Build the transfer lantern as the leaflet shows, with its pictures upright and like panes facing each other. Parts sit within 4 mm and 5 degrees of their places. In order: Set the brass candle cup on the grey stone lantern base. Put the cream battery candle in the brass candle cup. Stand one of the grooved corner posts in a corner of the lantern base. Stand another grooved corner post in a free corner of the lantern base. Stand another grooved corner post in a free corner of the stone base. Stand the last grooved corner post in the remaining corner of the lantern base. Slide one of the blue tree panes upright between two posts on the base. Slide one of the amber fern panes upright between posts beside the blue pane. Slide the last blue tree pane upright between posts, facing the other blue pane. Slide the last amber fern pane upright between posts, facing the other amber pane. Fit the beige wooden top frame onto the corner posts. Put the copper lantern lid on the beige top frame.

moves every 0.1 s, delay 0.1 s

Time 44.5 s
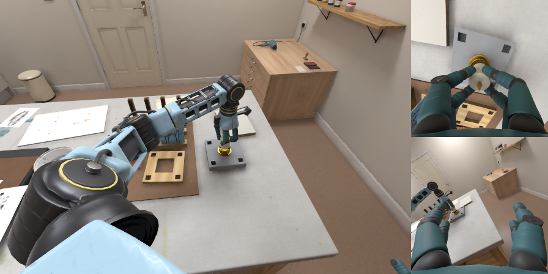C545 R596596265502516599590543491112t519434631i519566631m481566631r481434631e551613153 L519632378500600501535501406009t520511628i519486629m481486629r481514629e456586335 E545545

hold
L500501499
L501503500500500501500
L501505500500500502500
L502506500
L501506500
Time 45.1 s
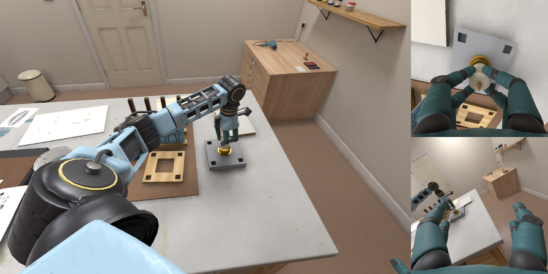C545 R596596265502516599590543491112t519434631i519566631m481566631r481434631e551613153 L520633379499600501535501406009t520511628i519486629m481486629r481514629e457586335 E545545

L500506500
L499507499
L499507499
L499507499
L500506499
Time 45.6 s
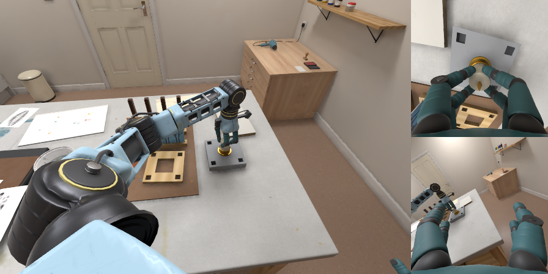C545 R596596265502516599590543491112t519434631i519566631m481566631r481434631e551613153 L520636379498600501535501406009t520511628i519486629m481486629r481514629e458587335 E545545

L500506499
L500507499
L499507499
L499505499
hold
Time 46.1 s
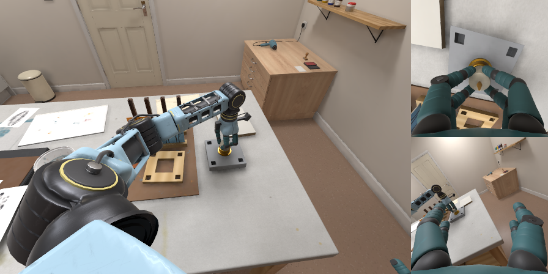C545 R596596265502516599590543491112t519434631i519566631m481566631r481434631e551613153 L520639379498600501535502406009t520511628i519486629m481486629r481514629e458588334 E545545

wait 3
Lm500529483
Lt499491496i500521489m500522488r500478488
Lt499506501i500502498m500503498r500497498
Lt499519504i500485502m500485502r500515502
Lt499521503i500480502m500481502r500518502
Lt499521502i500478502m500479501r500520501
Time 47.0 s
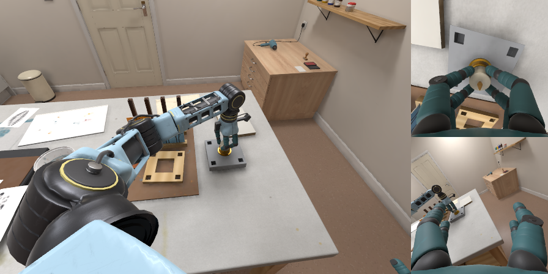C545 R596596265502516599590543491112t519434631i519566631m481566631r481434631e551613153 L520640379498600501535501406025t520522630i519481629m481481630r481520630e458588334 E545545

Lt499508500i500488501m500489500r500511500
Lt499501500i500496500m500496500r500504500
Li500501500r500499500
L499494499m500501500
L499487499
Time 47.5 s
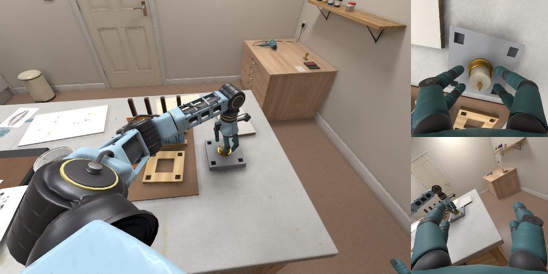C545 R596596265502516599590543491112t519434631i519566631m481566631r481434631e551613153 L520640379498600501535502406051t518533631i519466631m481466631r481534631e458588334 E545545

L499471500
L498456501501498499500t500497500i500503500m500503500r500497500
L492442506501494497500t500495500i500505500m500510500r500495500e493480509
L484436513502488495500t500495500m500505500
L472441523504480492500t500495500i500505500m500505500r500495500
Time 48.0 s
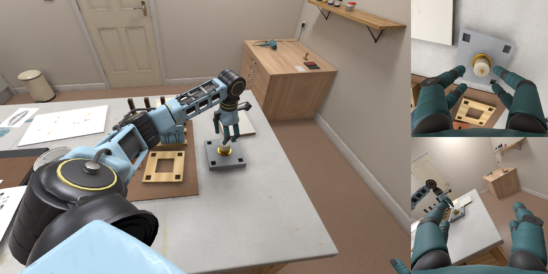C545 R596596265502516599590543491112t519434631i519566631m481566631r481434631e551613153 L519625380500600502538502408045t518530631i519469631m481471631r481531631e457585336 E545545

L462453532507472488500t500495500i500505500m500504500r500495500
L451470542510464486500t500495500i500505500r500495500
L443484549513459484500t500498499i500504499m500504499
L438493553516455485500t500492498i500513497m500513497r500487497
L437497555519453487500t500498500i500503500m500503500r500497500
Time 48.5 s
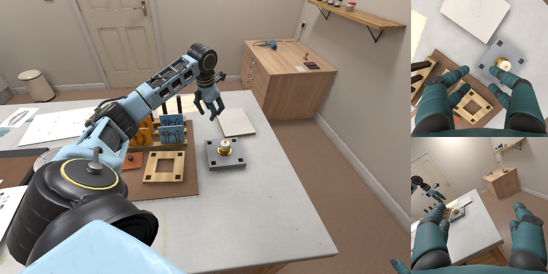C545 R596596265502516599590543491112t519434631i519566631m481566631r481434631e551613153 L505611393512598514570501428033t518524631i519475631m481476631r481525631e443578336 E545545

L438498554521453490500t500494499i500509498m500509498r500491498e461486487
L441499552522454492500t500503501i500495501m500494501r500505501
L447500547521459495500t500503501m500495501
L455503540519465497500
L467506529514474499500i500497501r500503501
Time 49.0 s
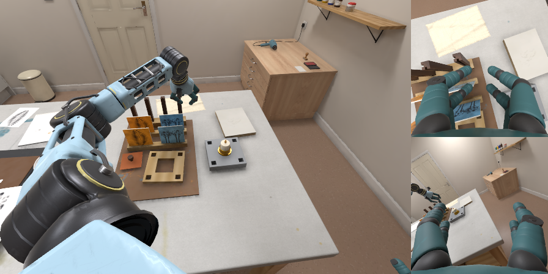C545 R596596265502516599590543491112t519434631i519566631m481566631r481434631e551613153 L479610417505587549599500489028t518522631i519478630m481479630r481522630e429574331 E545545

L477510519510482500500
L487509510506490501500
L494507504504495501500
L498503501
hold
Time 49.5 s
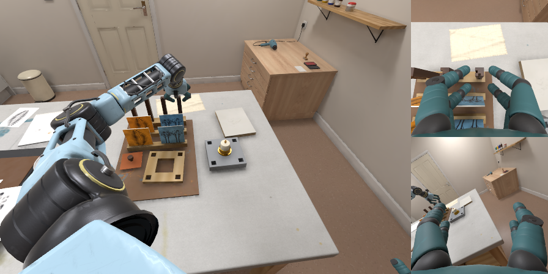C545 R596596265502516599590543491112t519434631i519566631m481566631r481434631e551613153 L471613425495581558600500510031t518523631i519476631m481477631r481524631e429575331 E545545

hold
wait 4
L501499497
hold
hold
hold
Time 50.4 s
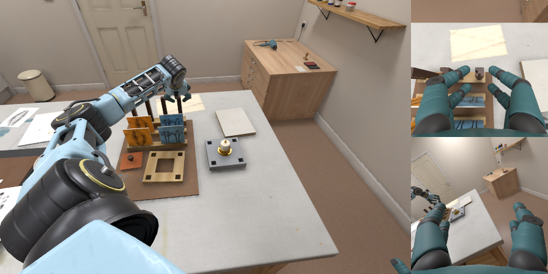C545 R596596265502516599590543491112t519434631i519566631m481566631r481434631e551613153 L471613425494581559599500510031t518523631i519476631m481477631r481524631e429575331 E545545

L499503499500499500500
L499509500
L499520500500498500500
L500527499500499500500t500495500i500505500m500504500r500495500
L500527499
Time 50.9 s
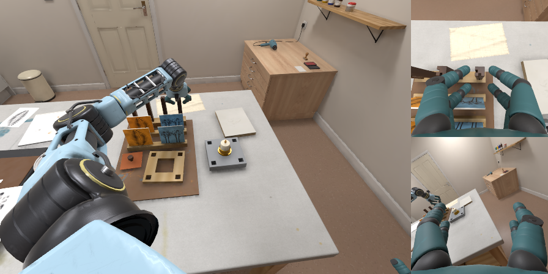C545 R596596265502516599590543491112t519434631i519566631m481566631r481434631e551613153 L471617425493581558599500511031t518523631i519476631m481477631r481524631e430576331 E545545

L500521498t500495500i500505500m500504500r500495500
L500512498t500495500i500505500m500504500r500495500
Lt500495500i500505500m500504500r500495500
Lt500495500i500505500m500504500r500495500
Li500505500m500504500r500495500
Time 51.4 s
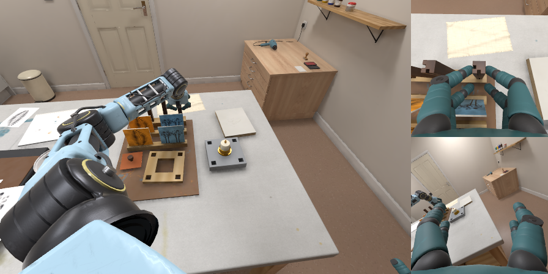C545 R596596265502516599590543491112t519434631i519566631m481566631r481434631e551613153 L471624425493581558599500512016t518515631i519483631m481483631r481516631e431579330 E545545

Lt500500499i500499500m500504501r500495500
Lm500504501r500496500
Li500500499m500504500
Lt500490497i500516494m500512495r500488495
L499496499t500481492i500529486m500523486r500476486
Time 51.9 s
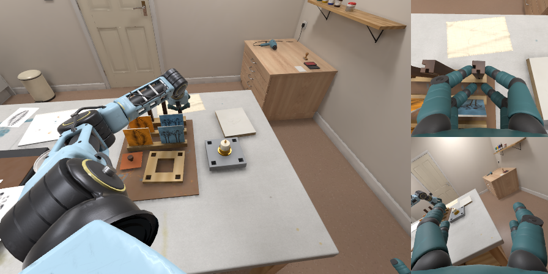C545 R596596265502516599590543491112t519434631i519566631m481566631r481434631e551613153 L471624425493581558599500512017t518515631i519483631m481488631r481510631e431579330 E545545

L500490498t500475487i500536478m500530479r500469478
L500480498t500477488i500535479m500525482r500474481
L500468498r500475482
L503464497
L508467494
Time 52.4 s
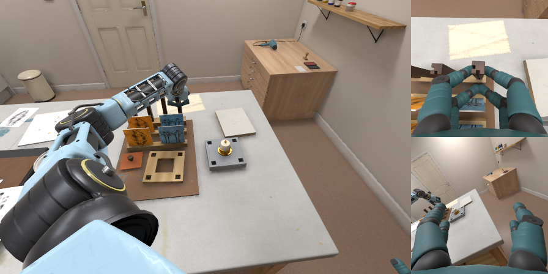C545 R596596265502516599590543491112t519434631i519566631m481566631r481434631e551613153 L471618425493581559599500512011t518512630i519485631m481494628r481504628e430578330 E545545

L518477488501500501500
L528487482502500502500e508501504
L541495475502500503500
L552499468503499504500
L561500463503499504500
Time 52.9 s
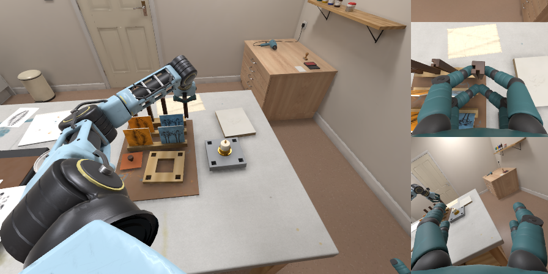C545 R596596265502516599590543491112t519434631i519566631m481566631r481434631e551613153 L480611419491580560599502512011t518512630i519485631m481494628r481504628e432577331 E545545

L566500460504499504500
L569499459504500504500
L570500458504500505500e550518505
L570500458504500505500e555515504
L569502458504500505500e557513501
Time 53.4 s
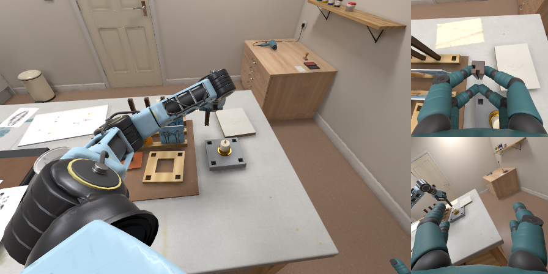C545 R596596265502516599590543491112t519434631i519566631m481566631r481434631e551613153 L507612404486576564599508513011t518512630i519485631m481494628r481504628e446586333 E545545

L566503461504500504500e557511498
L560504464503500503500
L550504470503500503500
L538505476
L525506483
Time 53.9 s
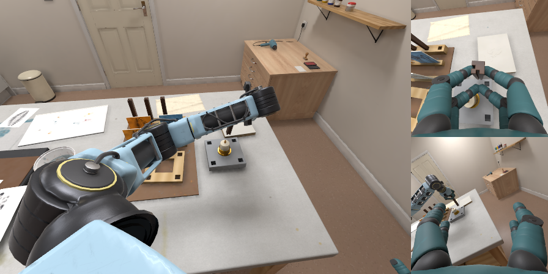C545 R596596265502516599590543491112t519434631i519566631m481566631r481434631e551613153 L529613391482572567598512514011t518512630i519485631m481494628r481504628e467590333 E545545

L514506490
L506505495
L502505498
L500504499
L499503499
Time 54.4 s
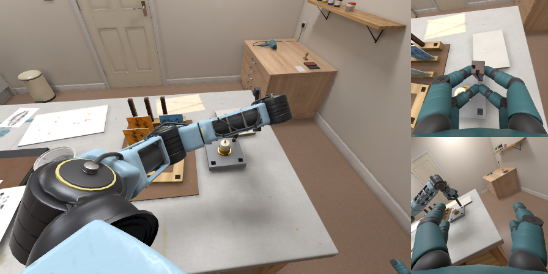C545 R596596265502516599590543491112t519434631i519566631m481566631r481434631e551613153 L536616387481571567598513514011t518512630i519485631m481494628r481504628e474591331 E545545

hold
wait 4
L499500500
L498500500
hold
hold
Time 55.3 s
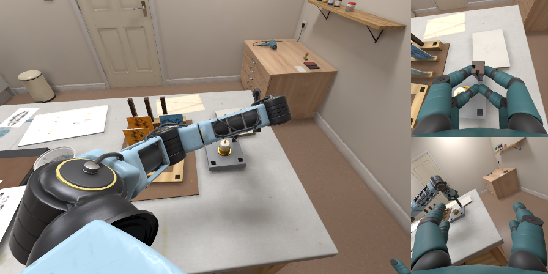C545 R596596265502516599590543491112t519434631i519566631m481566631r481434631e551613153 L536617387481572567598513514011t518512630i519485631m481494628r481504628e474592331 E545545

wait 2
L499500500501499501500
L499503500501498502500
L500505501501497502500
L500506501501497502500
L500506500501498502500
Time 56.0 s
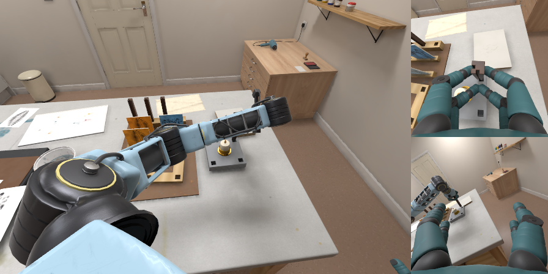C545 R596596265502516599590543491112t519434631i519566631m481566631r481434631e551613153 L536618387479571567598515515011t518512630i519485631m481494628r481504628e475592331 E545545

L500505499
L501503498
L502502497e506505495
L503501497e507506494
L503501496e508507493
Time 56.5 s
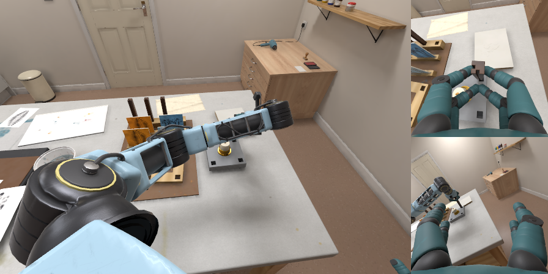C545 R596596265502516599590543491112t519434631i519566631m481566631r481434631e551613153 L536620387476570568597516517011t518512630i519485631m481494628r481504628e476592330 E545545

L503501496e507507493
L503500496e507506494
L501500497499500499500e505505495
L498500500498499497500
L495499502497500496500
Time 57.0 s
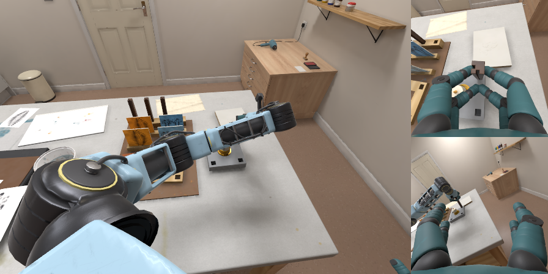C545 R596596265502516599590543491112t519434631i519566631m481566631r481434631e551613153 L538620386476570567597516517011t518512630i519485631m481494628r481504628e479595327 E545545

L493499504496500495500
L492499505496500495500
L492499505496500494500
L492500505496500494500
L493499504496500494500
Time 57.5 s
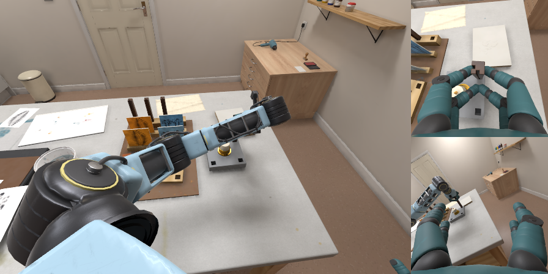C545 R596596265502516599590543491112t519434631i519566631m481566631r481434631e551613153 L536620387481575564598511517011t518512630i519485631m481494628r481504628e476596327 E545545

L493499504496500495500
L493500504496500495500
L493502504497500496500
L494503503498500497500
L495504502
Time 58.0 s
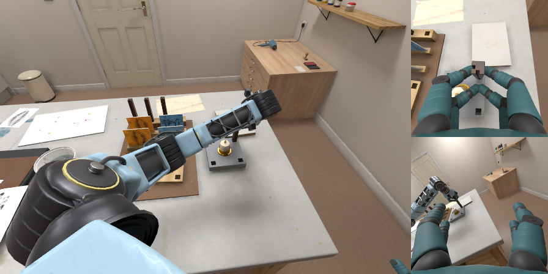C545 R596596265502516599590543491112t519434631i519566631m481566631r481434631e551613153 L533621389486579559599504516011t518512630i519485631m481494628r481504628e473597328 E545545

L497505501
L498506500
L498507500
L499507499
L499506499
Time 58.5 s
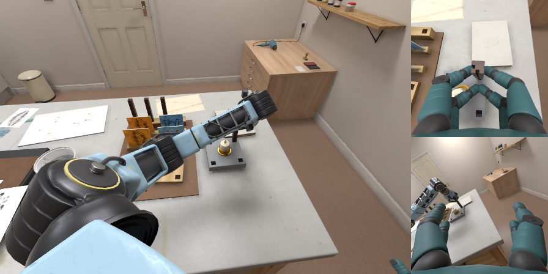C545 R596596265502516599590543491112t519434631i519566631m481566631r481434631e551613153 L532623390488580559599503516011t518512630i519485631m481494628r481504628e471597327 E545545

hold
L499502500
hold
hold
Lt500479490i500534480m500524485r500476484
Lt500490496i500518493m500512494r500488494
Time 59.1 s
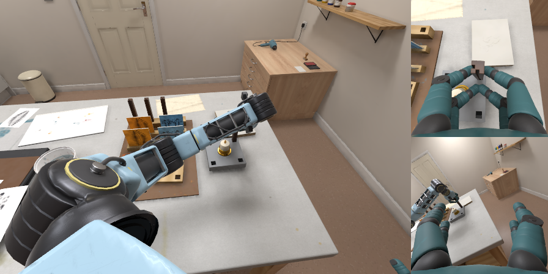C545 R596596265502516599590543491112t519434631i519566631m481566631r481434631e551613153 L532625390488580559599503516012t519512630i519485631m481494628r481504628e471598327 E545545

Lt500501500i500499500m500499500r500501500
Lt500502500i500498500m500498500r500502500
Lt500504500i500496500m500496500r500504500
Lt500508501i500493500m500490501r500512501
Lt500510501i500492500m500488502r500513502
Lt500506501i500497500m500489502r500512502
Lt500502500r500508501
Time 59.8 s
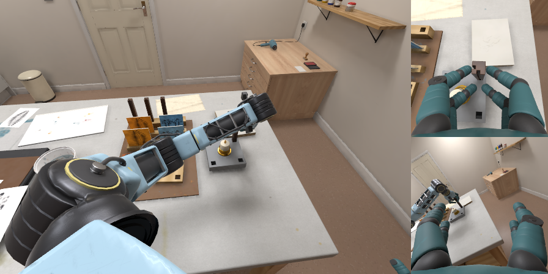C545 R596596265502516599590543491112t519434631i519566631m481566631r481434631e551613153 L532625390487580559599503516027t519520631i519478631m481486629r481514630e471598327 E545545

Lm500496501
hold
L499494499m500498500
L499487499
L498473500m500499500
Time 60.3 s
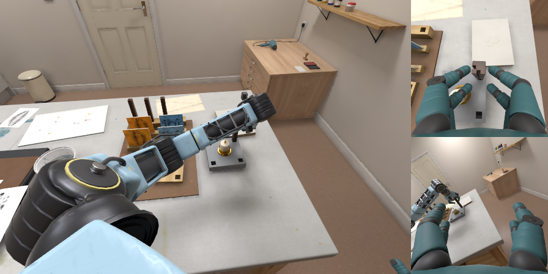C545 R596596265502516599590543491112t519434631i519566631m481566631r481434631e551613153 L532625390487580559599503516029t519523631i519477631m481479631r481522631e471598327 E545545

L497458500t500501500i500499500m500498500r500502500e503486510
L489451502m500499500e498483513
L479452506
L464463511
L448477516500501500500
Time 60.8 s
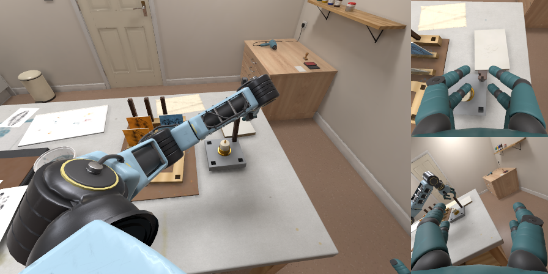C545 R596596265502516599590543491112t519434631i519566631m481566631r481434631e551613153 L530610391488580559599503516031t519523631i519477631m481477631r481524631e470593331 E545545

L433489520
L423495523500501499500e436495499
L417498526500501499500e431491495
L414499526e431486491
L414499526499501500500
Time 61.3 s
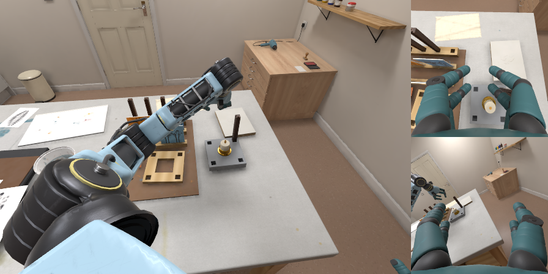C545 R596596265502516599590543491112t519434631i519566631m481566631r481434631e551613153 L505604399490580559599502515031t519524631i519476631m481477631r481524631e450591331 E545545

L414497526500501500500
L415497526500502500500
L415497526
L416498525500501500500
L417500525500501500500
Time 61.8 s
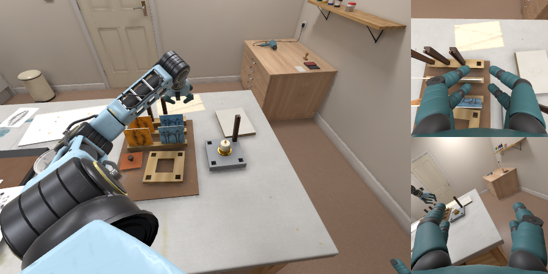C545 R596596265502516599590543491112t519434631i519566631m481566631r481434631e551613153 L471604410492581559599501512031t519524631i519476631m481477631r481524631e426585325 E545545

L423507523500501500500
L432518519
L447524514500500500500
L463524509
L478517505e497503495
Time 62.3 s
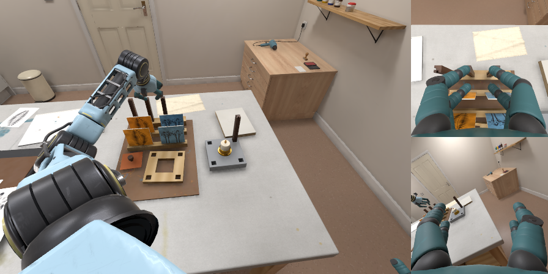C545 R596596265502516599590543491112t519434631i519566631m481566631r481434631e552613153 L442608420494581558599500510031t519524631i519476631m481477631r481524631e421587319 E545545

L490510501
L496505499
hold
hold
hold
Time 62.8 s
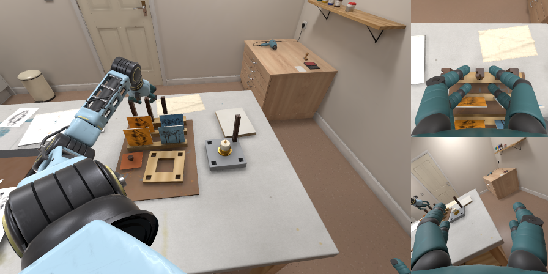C545 R596596265502516599590543491112t519434631i519566631m481566631r481434631e552613153 L436613421494581558599500510031t519524631i519476631m481477631r481524631e420587318 E545545

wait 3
L501498498
hold
L501498498
L501498498
hold
hold
L500500498
L500504498
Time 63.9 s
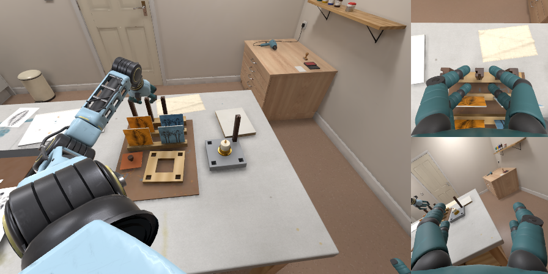C545 R596596265502516599590543491112t519434631i519566631m481566631r481434631e552613153 L436613421494581558599500511031t519524631i519476631m481477631r481524631e420587318 E545545

L500510499500499500500
L500519499
L500527499t500495500i500506500m500504500r500496500
L500527498
L500522498m500504500
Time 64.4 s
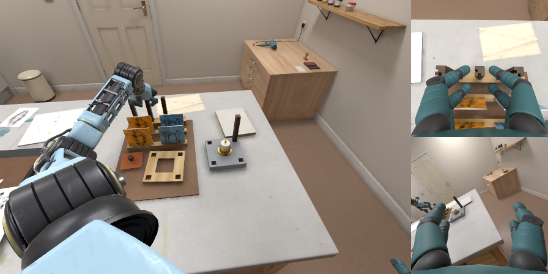C545 R596596265502516599590543491112t519434631i519566631m481566631r481434631e552613153 L436618421493581558599500511030t519523631i519477631m481477631r481524631e420589317 E545545

L500513498t500495500i500506499m500504500r500496500
Lt500495500i500506499m500504500r500496500
Li500505500m500504500r500496500
Lt500501500i500499500m500504500r500496500
Lt500501500i500499500m500504500r500496500
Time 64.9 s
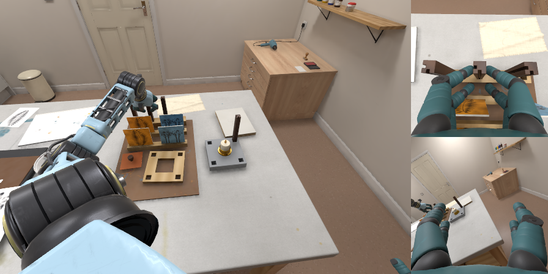C545 R596596265502516599590543491112t519434631i519566631m481566631r481434631e552613153 L436624421493581558599500511015t519516631i519484631m481483631r481518631e421592316 E545545

Lm500504501r500496501
Lm500504500r500496500
Lr500496500
Lt500491497i500514495m500512495r500488495
Lt500495500i500505500m500502500r500498500
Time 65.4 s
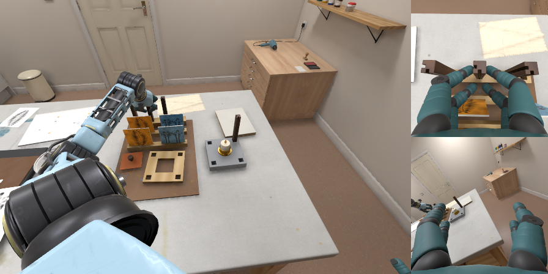C545 R596596265502516599590543491112t519434631i519566631m481566631r481434631e552613153 L436624421493581558599500512018t519517631i519483631m481488631r481512631e421592316 E545545

Lt500498499i500503499m500503499r500498499
Lt500489496i500516493m500513494r500487494
Lt500481490i500530483m500525484r500475484
Lt500478488i500533479m500528480r500472480
Lt500478488i500534479m500528480r500472480
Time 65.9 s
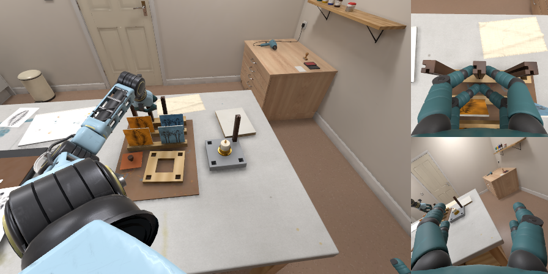C545 R596596265502516599590543491112t519434631i519566631m481566631r481434631e552613153 L436624421493581558599500512012t519514630i519486631m481495629r481506629e421592316 E545545

Lt500479489r500472481
L500497499
L500492499
L500485498
L501470498
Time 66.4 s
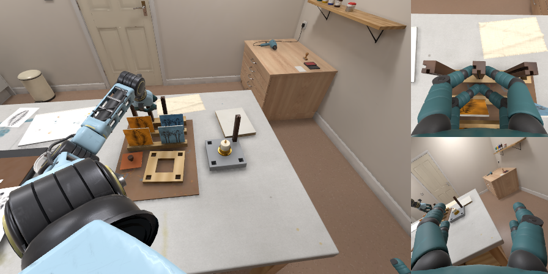C545 R596596265502516599590543491112t519434631i519566631m481566631r481434631e552613153 L436624421493581558599500512011t518513630i519486630m481495629r481505628e421591316 E545545

L502455497e495484507
L507438494500503500500e494479509
L513429490500507499500e494476510
L524431483499512499500e495479509
L535439477498518499500
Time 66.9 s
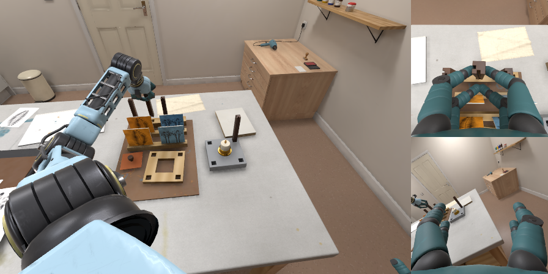C545 R596596265502516599590543491112t519434631i519566631m481566631r481434631e551613153 L438606420495581558600500509011t518513630i519486630m481495629r481505628e420586318 E545545

L546456471497523498500
L555470467497527498500
L561484464497530497500
L563492462497531498500e502501501
L565497462496532498500
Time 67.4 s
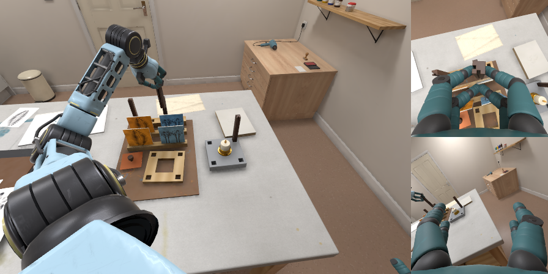C545 R596596265502516599590543491112t519434631i519566631m481566631r481434631e551613153 L456589410513582555598498479011t518513630i519486630m481495629r481505628e419582320 E545545

L565499462496532498500
L566499463495533498500
L567499464495533498500
L568499465495533498500
L569499465496532499500
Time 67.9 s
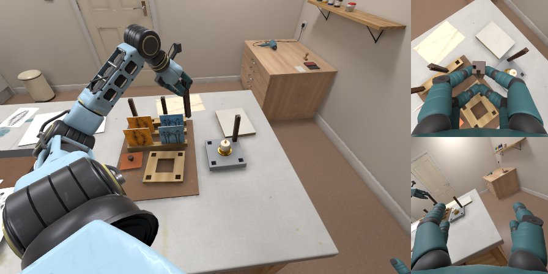C545 R596596265502516599590543491112t519434631i519566631m481566631r481434631e551613153 L483588395535585540580495440011t518513630i519486630m481495629r481505628e421580323 E545545

L569501465496532499500
L568505465496532499500
L568514465495532499500
L568524466496531499500
L565538469496529500500
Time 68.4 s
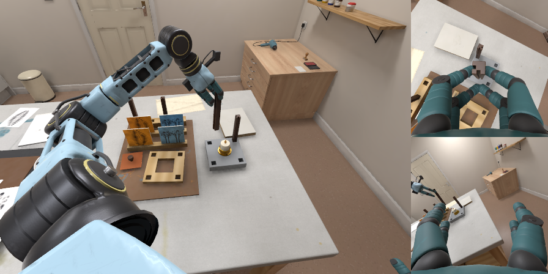C545 R596596265502516599590543491112t519434631i519566631m481566631r481434631e551613153 L510590382547587516548490413011t518513630i519486630m481495629r481505628e429575331 E545545

L558548473497525500500
L545552478498519500500
L532549483499514500500
L519539489
L509527493
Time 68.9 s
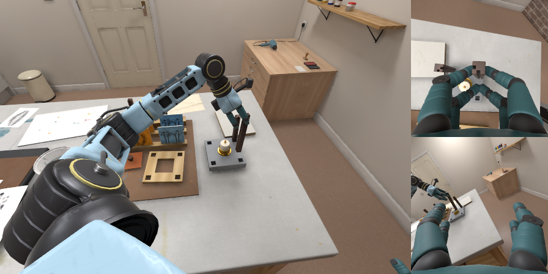C545 R596596265502516599590543491112t519434631i519566631m481566631r481434631e551613153 L531608371549587497518486403011t518513630i519486630m481495629r481505628e444585333 E545545

L503515497500502499500
L501507498
hold
hold
hold
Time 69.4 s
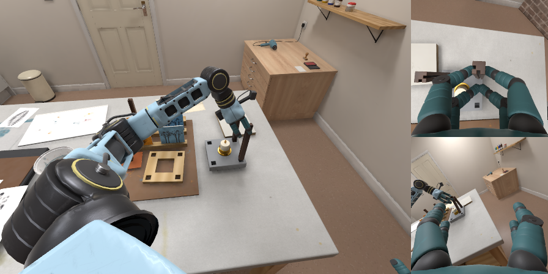C545 R596596265502516599590543491112t519434631i519566631m481566631r481434631e551613153 L534615370549587494514486402011t518513630i519486630m481495629r481505628e445588332 E545545

hold
Lt500480490i500534478
hold
L499500499
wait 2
L499499499
hold
L499499499
hold
L499501499501499501500
L500503499
L500505498502498501500
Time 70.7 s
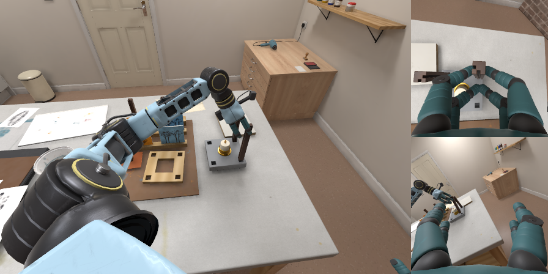C545 R596596265502516599590543491112t519434631i519566631m481566631r481434631e551613153 L533615370549587495514486402011t518513630i519486630m481495629r481505628e445588332 E545545

L501506497503497501500
L501505497
L501504499
L501503500
L501502502
